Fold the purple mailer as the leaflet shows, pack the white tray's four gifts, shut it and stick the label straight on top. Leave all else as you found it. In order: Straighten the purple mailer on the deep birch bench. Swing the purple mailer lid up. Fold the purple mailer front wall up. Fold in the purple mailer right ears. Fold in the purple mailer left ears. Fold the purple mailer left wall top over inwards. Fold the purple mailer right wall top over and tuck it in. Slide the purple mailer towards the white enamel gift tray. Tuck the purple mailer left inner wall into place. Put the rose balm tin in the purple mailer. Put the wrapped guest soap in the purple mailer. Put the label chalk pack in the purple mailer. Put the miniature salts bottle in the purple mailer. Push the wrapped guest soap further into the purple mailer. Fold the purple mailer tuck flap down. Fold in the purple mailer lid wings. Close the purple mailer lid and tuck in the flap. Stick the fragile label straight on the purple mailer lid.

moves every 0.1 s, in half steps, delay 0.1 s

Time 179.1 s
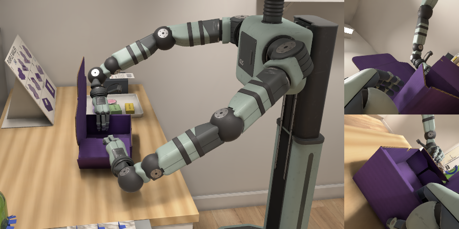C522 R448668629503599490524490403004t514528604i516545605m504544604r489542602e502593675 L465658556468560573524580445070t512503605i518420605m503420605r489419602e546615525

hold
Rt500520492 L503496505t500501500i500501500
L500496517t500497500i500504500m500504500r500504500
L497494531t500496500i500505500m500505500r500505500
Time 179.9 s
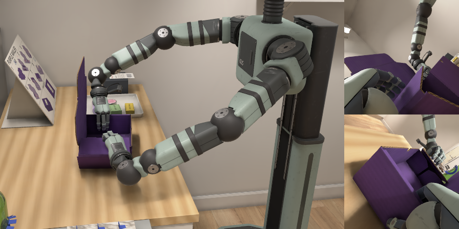C522 R448668629502599490524490403004t514528604i516545605m504544604r489542602e502592675 L463656564471563572523578442061t512499605i518426605m503426605r490426602e545614525

L495486535477518492500t501481500i499510500m500504500
Rt499520492i501487495 L499488533471516491500r500503500
L500490527467512491500t500490499i500505499r500502500
L502492523464508491500t500506499i500493500m500499500r500498500e470450514
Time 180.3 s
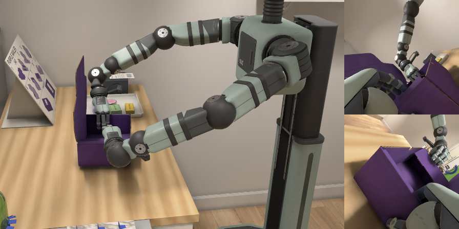C522 R447668629503599490523490403004t514528604i517545605m504544604r490542602e502592676 L462655570483578561521563425042t513487605i517436605m503429605r490430602e539604526

Rt499520492i500489495 L501494522461506490500t500509499m500497500r500497500e471452521
L502496520461506490500t500508499i500493500e474452518
L500500514461502490500m500499500r500498500
L501502512463500492500
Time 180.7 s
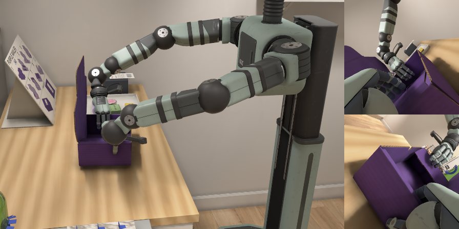C522 R447668629503599490524490403004t514528604i519545605m504543604r490542602e501592676 L462655573491592537522538410058t513498604i517427605m503427605r490427602e535593529

L501510512463500492500
L501516512464500491500t500498500
L502526510473500492500t500497500
L502532506482500495500
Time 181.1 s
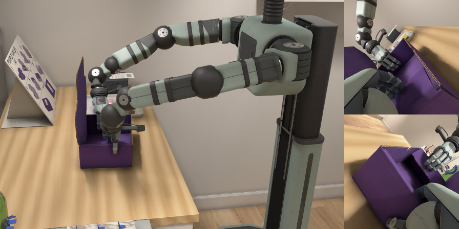C522 R448668629503599490524490403004t514528604i520545605m504544604r490542602e501592676 L462659574497599514523514404058t513498604i517427605m503427605r490427602e531587535

L502536496488500496500t499496501
Rt498520492 L501532487492502499500
L502520489494500499500t500496501
hold
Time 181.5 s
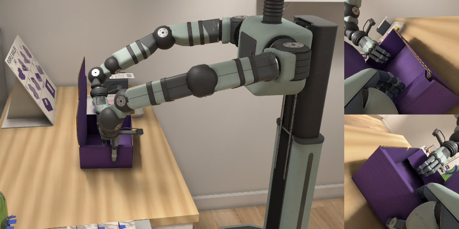C522 R448668629503599490524490403004t514528604i520545605m504544604r490542602e501592676 L461665572499600507523507403055t512495605i517427605m504427605r490427602e529589539

Rm499497498 L504500499t500499500
hold
Lt500502500i500502500r500502500
L503502498498500501500i500505500r500505500
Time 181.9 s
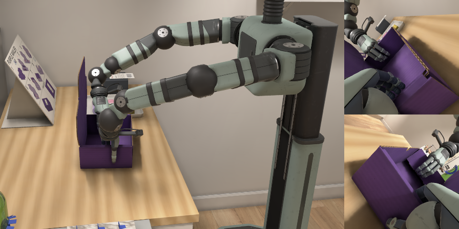C522 R448668629502599490524490403004t514528604i520545605m503544604r490542602e501592676 L461665572499600507523507403054t512494605i517427605m504427605r490427602e529590539

Rm501497499r501497498 L505504497497500500500i500505500
L505506494497500500500i500505500r500501500
L505506494496500501500t500496500i500503500m500502500r500501500
L507504495494500499500t501494500i500503500
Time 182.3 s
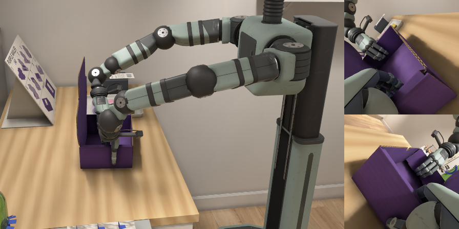C522 R448668629502599490524490403004t514528604i520545605m504544605r490542602e501592676 L461667571499600504523504403053t512495605i517431605m504427605r490429602e529590539

L505502497t501494500i500503500m500503500
L505502497497500500500t500494500i500505500m500503500
L505502497497500500500t500495500i500506500m500504500r500501500
L505500497494500499500t500495499i500506499m500504499
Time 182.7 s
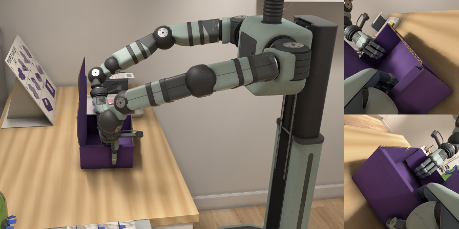C522 R448668629503599490524490403004t514528604i520545606m504544605r490542602e501592676 L462668570500600502523502403042t513488605i517434605m504431605r490430602e528590540

L505498497t500495499i500507499m500505499r500501500
L505498497497500500500t500495499i500506499m500505499r500501500
L505500497497500500500i500506500m500504500
L503500498496500501500t500497500i500505500m500503500r500501500
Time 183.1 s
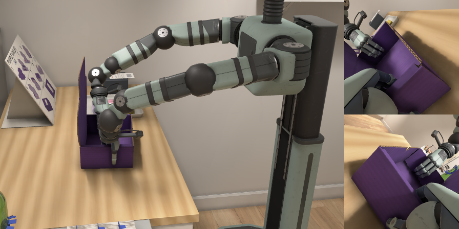C522 R448668629503599490524490403004t514528604i520545606m504544605r490542602e501592676 L462668569501600499523499403032t513482604i517439605m504436604r490431602e528589541

L503498498496500501500t500497500i500505500m500503501
L504498499496500498500t500496499i500506499m500503500r500501500
L506498498496500498500t500495499i500507499m500504500r500501500
Lt500494499i500507499m500504499r500501500
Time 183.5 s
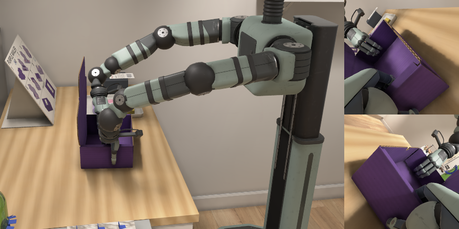C522 R448668629503599490524490403004t514528604i520545605m504544605r490542602e501592676 L462668569501600496523496403023t513478603i518444605m504441605r490432602e527589542

L505498497497500500500t500494499i500506499m500504500r500502500
Rt497520492i497487494r500497499 Lt500493499i500507499m500504500
Lt500492498i500507498m500504499r500502500
Lt501491498i500507498m500504499r500502500
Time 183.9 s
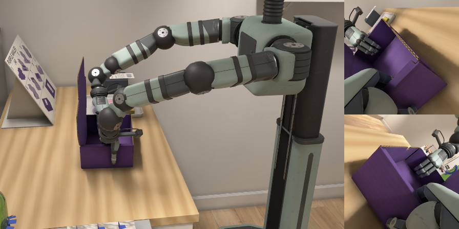C522 R447668629503599490524490403004t513528604i518545605m504544605r490542602e501592676 L462668568502600495523494403014t513474603i518449604m504445604r490434602e527588542

Lt501490497i500507498m500504499r500502500
Lt501489497i499507499r500503500
Rr501496498 Lt501488497i499506499m500503500
Lt501487496i499506498m500503500r500503499
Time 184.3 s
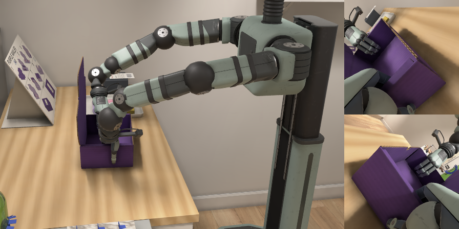C522 R447668629502599490523490403004t513528604i518545605m504544605r490542602e501592676 L462668568502600495523494403007t513470603i517453604m504449604r490437602e527588542

L505498504t501486495i500507497m500503499r500503499
Lt501485494i500509497m500504499
Lt502484494r500502500
Lt502483493i500510496r500502500
L503498505501500502500t502481493i500511496m500505499
L504498502512500504500t502480491i499512495m500505498r500502500
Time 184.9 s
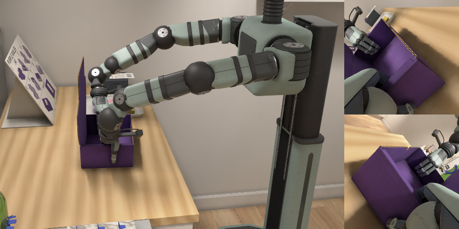C522 R447668629502599490523490403004t513528604i518545605m504544605r490542602e501592676 L462668568502600495523494403005t513470603i518453604m504451604r490441601e528588541

L504496499523500505500t502479491m500506498r500502500
L505496497529500506500t503477489i499513494m500506497r500502500
L505496497529500506500t503476489i500514494m500507497r500502500
L506496498530500508500i499515494r500503500
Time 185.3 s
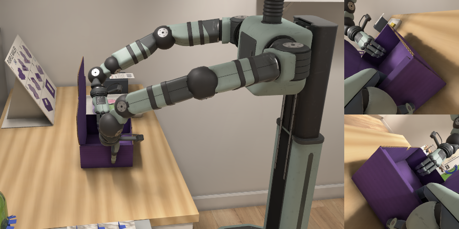C522 R447668629502599490523490403004t513528604i518545605m504544605r490542602e501592676 L462668568498599513523513404004t513469603i520454605m503451604r490443601e530593536

L506494498530500508500t503475488i496515493m501508496
L506496498530500508500
L505496497527500508500t503474486i495517491m501510495r500503500
L504494499518502505500
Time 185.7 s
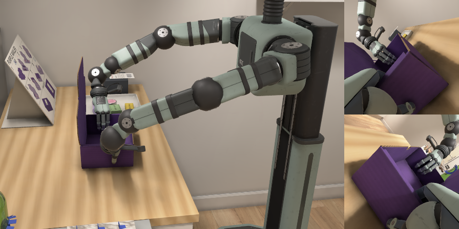C522 R447667629502599490524490403004t513528604i518545605m504544605r490542602e501592676 L462668567493595530523531408004t513470603i523455604m504452604r490445601e533599534

Lt504471486i494515493m500507497
L504494502507500503500
hold
hold
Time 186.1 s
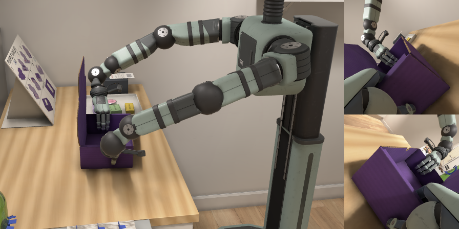C522 R447667629502599490524490403004t513528604i518545605m504544605r490542602e501592676 L462668567492594533522534409004t512472604i518456604m504453604r490447601e533600534

L505500504493500497500t505473488i498512495m500505497r500501500
L503504508479500495500t505479491i498509496m500503497
L504510512473502492500t504484494i499507497m500503498r500500501
L504514512471500494500t504487495i501506497r500501500
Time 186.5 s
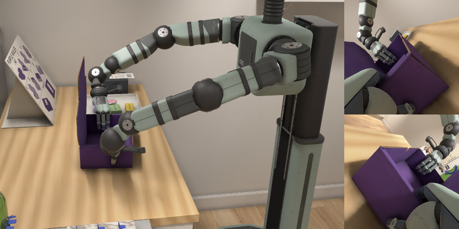C522 R448668629502599490523490403004t513528604i518545605m504544605r490542602e501592676 L462668567495598520523520405004t512470603i516454605m504452604r490448602e531595535

L504518509482500495500t504490497i501505498m500503499
L506522505t504491498i500504499
L506526505t503492498i500503499m500502499
L506522505t503492498m500501500e496526522
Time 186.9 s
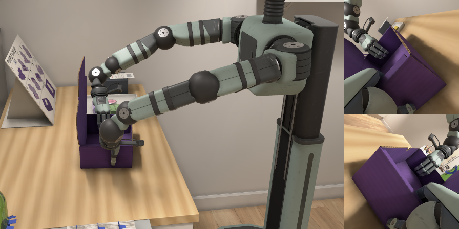C522 R448668629502599490523490403004t513528604i518545605m504544605r490542602e502593676 L462670568497599512523512403006t513472604i517455605m504452604r490449602e530594538

R503496498 L508524504502500499500t502492498i500502499
L508528504
L508528504t500492498i500503499
hold
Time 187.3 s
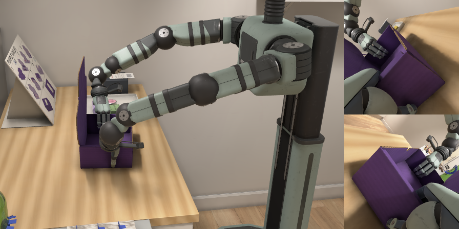C522 R448667629502599490524490403004t513528604i518545605m504544605r490542602e502593675 L461671568495599513523514404007t514473604i518455604m504453604r490449602e529596540

hold
hold
hold
Lm500499500
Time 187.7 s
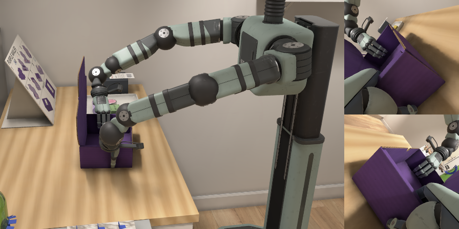C522 R448667629502599490524490403004t513528604i518545605m504544605r490542602e502593675 L461671568495599512522513403007t514474604i518456604m504453604r490449602e529596540

hold
hold
hold
L513518501504498492500t501482494i499505498m500502499r500501500
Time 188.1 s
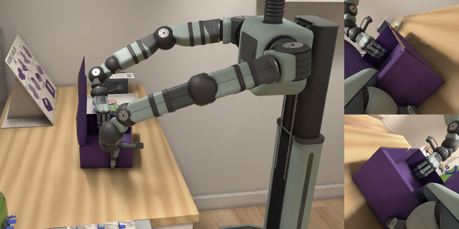C522 R448667629502599490524490403004t513528604i518545605m504544605r490542602e502593675 L461672569496599512522512403008t513475605i518457604m504452604r490449602e529596540

L514518500505498487500t503472488i499511495m500506498r500502499
L516518501504498485500t504467484i499513493m500507497r500503499
L516516501503498483500t505467484i498513493m500506498
L517514500505498482500i498513493
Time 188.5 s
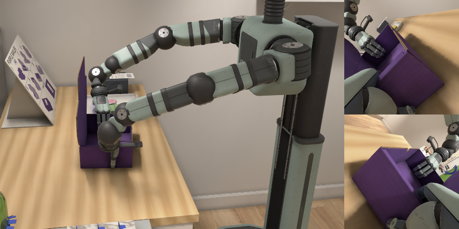C522 R448667629502599490524490403004t513528604i518545605m504544605r490542602e501593675 L462671569502599512523511403004t510474604i517458603m503455603r490451601e528597544

L518514502506498481500r500501500
L520514501506498481500t508467484r500501500
L522512499506498481500
hold
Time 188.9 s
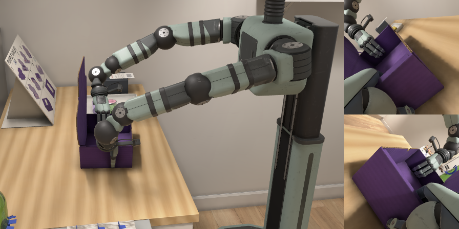C522 R448667629502599490524490403004t513528604i518545605m504544605r490542602e501593675 L462671569508599512523510403004t508474604i518458603m503456603r490452601e527600550

L520514501
Rt499520492i499488495r500497498
L520514501505496487500
Lt511467484r500501500
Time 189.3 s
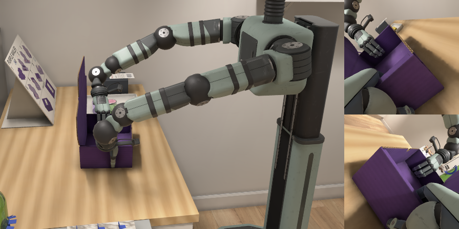C522 R448667629502599490524490403004t513528604i518545605m504544605r490542602e502593675 L462671569509599512523510403004t508474604i518458603m503456603r490452601e527601552

Lt508467484
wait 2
L522516499
L522518499
L522520499
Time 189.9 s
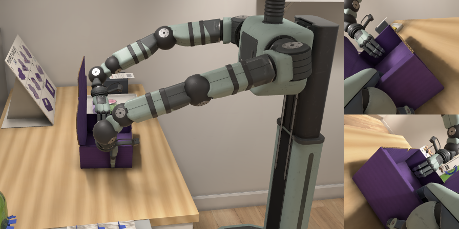C522 R448667629502599490524490403004t513528604i518545605m504544605r489542602e502593675 L462671569509599512523510403004t508474604i518458603m503456603r490453601e527601552

L523522501
L523524501
L521526502e508528501
hold
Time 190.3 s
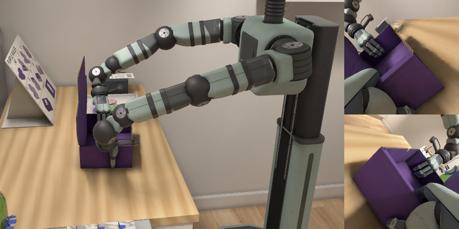C522 R448667629502599490524490403004t513528604i518545605m504544605r489542602e502593675 L462671569509599512523510403004t508474604i518459603m503456603r490453601e527602552

L523526501
hold
hold
hold
L520522501504498492500
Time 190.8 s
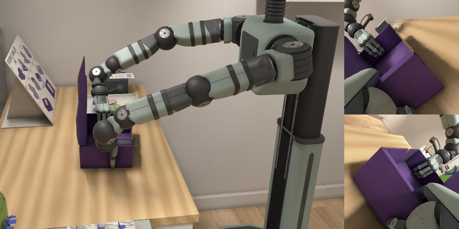C522 R448667629502599490524490403004t513528604i518545605m504544605r489542602e502593675 L462671569509599512523510403004t508474604i518459603m503456603r490453601e527602552

L517520500502500496500
L516516501500502497500
L513512501497502500500
L510508500497502502500
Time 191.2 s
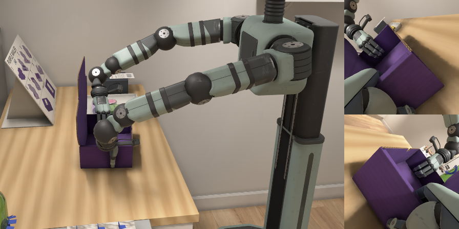C522 R448668629503599490524490403004t513528604i518545605m504544605r489542602e502593675 L462671569506599509521508403003t509473604i518458604m503456603r490453601e527597547

L507504500497504507500
L506500501496504508500
L503496500496504508500
hold
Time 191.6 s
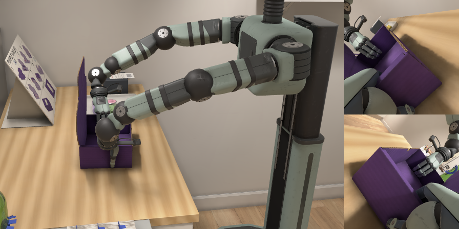C522 R447668629503599490524490403004t513528604i518545605m504544605r489542602e502593675 L462671568500600505518505402003t509472604i518457604m503455604r490453601e528593543

L504498502500502503500
L504498502t507469485i498515492m501505497r500502500
hold
hold
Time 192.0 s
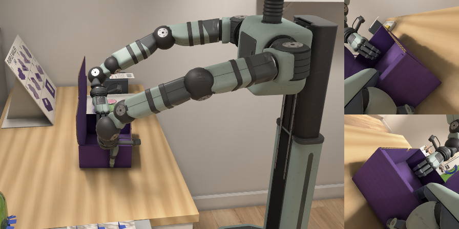C522 R447668629502599490524490403004t513528604i518545605m504544605r489542601e501592676 L461671568499600505517505402003t510472604i518457604m504455603r490453601e528593543

hold
Lt503483494i499508496m500503498
Lt499500500i500501500m499500500r500499500
Lt500501500i500499500m500499500
hold
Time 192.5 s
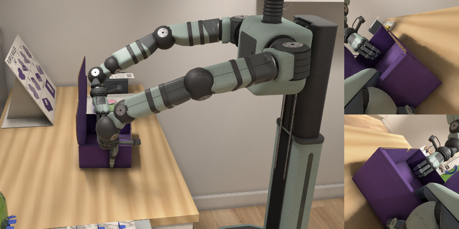C522 R447668629503599490524490403004t513528604i518545605m504544605r489542602e501592675 L461671568499600505517505402007t509476605i518456604m504455603r490453601e528593543

Lt501499499i500499500m500498500r500498500
Lt500499499i500498500m500498500r500498500
Lt501503499i500494500m500495500r500495500
Lt502505500i500488501m500491501r500491501
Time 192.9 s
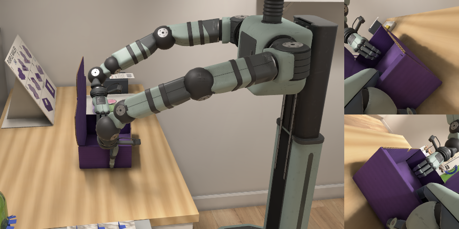C522 R447668629503599490524490403004t513528604i518545605m504544605r489542602e502592675 L461671568499600505517505402011t510477604i518454604m504452603r490450601e528593543

Lt503506500i500488501m500490501r500491501
Lt502503501m500493502
Lt501500500m500496501
hold
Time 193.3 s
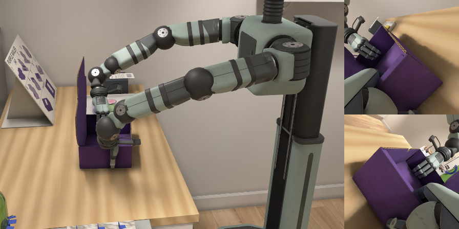C522 R447668629503599490524490403004t513528604i518545605m504544605r489542602e502592675 L461671568499600505517505402026t512481604i518441605m504442605r490441602e528593543

Lt500499500i499499500
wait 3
L506496501
Ri499487494r501498499 L504490502
L504486502
L504484502
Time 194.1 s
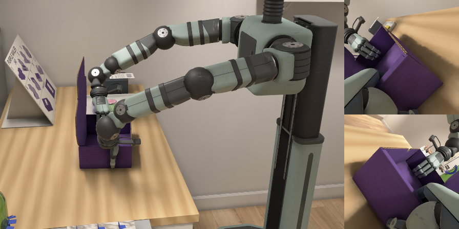C522 R447668629503599490524490403004t513528604i517545605m504544605r490542602e502592675 L461670569499600505517505402026t512480604i517441605m504442605r490441602e528592542

L504484502
L504486502
Rm500496498r500499500 L506490501
L506494501
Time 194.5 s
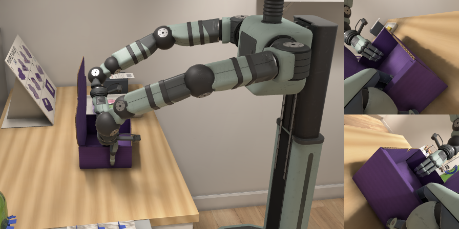C522 R447668629503599490524490403004t513528604i517545605m504544605r490543602e502592675 L461667569499600505517505402026t512480604i517441605m504442605r490441602e528590541

hold
Rr500497499
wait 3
L506496501
hold
hold
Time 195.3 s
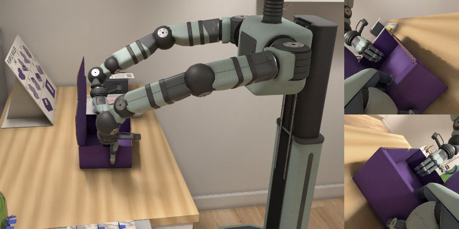C522 R447668629502599490524490403004t513528604i517545605m503544605r489542602e501592675 L462667569499600505517505402026t512480604i517441605m504442605r490441602e528589541

L506498501
hold
L504492499
L504460499
L505424497
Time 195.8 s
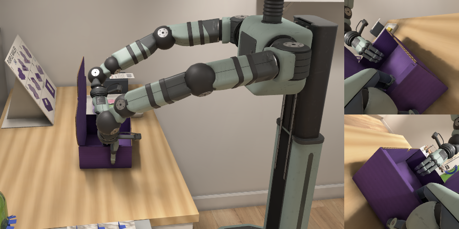C522 R447668629503599490524490403004t513528604i517545605m503544605r489542602e502592675 L462664569499600505517505402026t512480604i517441605m504442605r490441602e528587540

R506496501500496500500 L504406495e504446485
R506496501500494500500 L509410489e508452484
R504498499500494500500 L532436458508498501500e529470448
R504498499500492500500 L553464423517496503500
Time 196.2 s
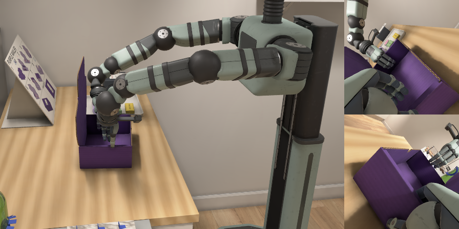C522 R447668629503599490526490404004t513528604i517545605m503544605r490542602e502594674 L463648567499600505517505402026t512480604i517441605m504442605r490441602e532576532

R508496497500492500500 L566480402522494504500
R508496497500492500500 L565484408522494504500
R507496500500492500500 L543488443
R507498503500492500500
